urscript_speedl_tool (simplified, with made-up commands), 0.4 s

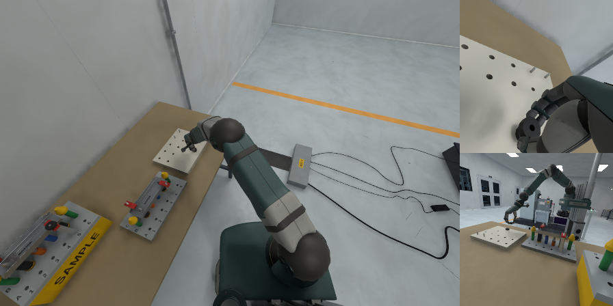R -230 797 622, 0 100 1, -56 -1 83, 25, tips 16 26 124, 23 66 125, 6 65 125. Base. Head 0 54. Camera 898, 0 81 59, 100 0 0

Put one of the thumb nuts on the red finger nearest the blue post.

speedl(in_tool([0.178, -0.134, -0.078, 0.00, 0.00, -0.29]), a=5)
rq_move(230)
set_thumb([0.000, 0.000, 0.000])
set_index([0.000, 0.000, 0.000])
set_middle([0.000, 0.000, 0.000])
set_base([0.000, 0.000, 0.000])
set_head([0.00, 0.00])
